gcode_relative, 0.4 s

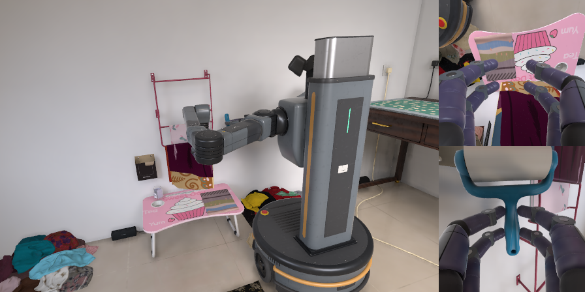R 536 243 716, 76 62 -18, -63 78 2, 18, tips 22 -19 174, 22 18 174, -22 21 175, -22 -21 175. L 325 467 601, 6 2 -100, 18 98 3, 46, tips 22 32 176, 22 -33 176, -22 -32 176, -22 32 176. Camera -939 736 1102, 91 -26 -32, -29 -96 -5

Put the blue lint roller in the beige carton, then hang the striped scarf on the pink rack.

T1 G91 G1 X54.0 Y-4.7 Z-5.9 A-0.3 B0.5 C-4.7 S2.7
T2 G91 G1 X-13.9 Y-12.7 Z-51.4 A0.4 B0.4 C-15.6 S46.7
